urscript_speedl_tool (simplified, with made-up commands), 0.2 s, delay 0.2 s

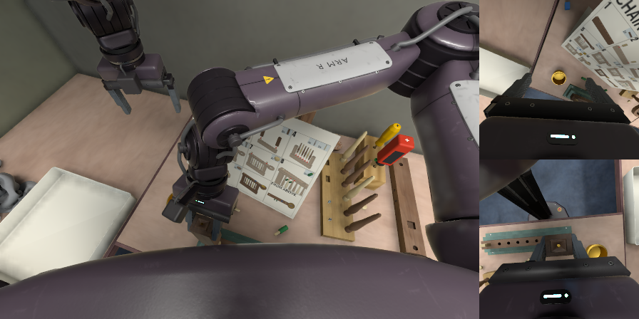R -75 437 92, -14 90 -41, -95 0 32, 44. L -209 350 356, 0 100 0, 100 0 4, 110. Base. Camera 683, 0 86 51, 100 0 0

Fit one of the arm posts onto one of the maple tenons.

right: speedl(in_tool([-0.023, 0.000, 0.048, 0.00, 0.00, 0.00]), a=5)
right: rq_move(177)
left: speedl(in_tool([0.000, -0.003, 0.001, 0.00, 0.00, 0.00]), a=5)
left: rq_move(0)
set_base([0.000, 0.000, 0.00])
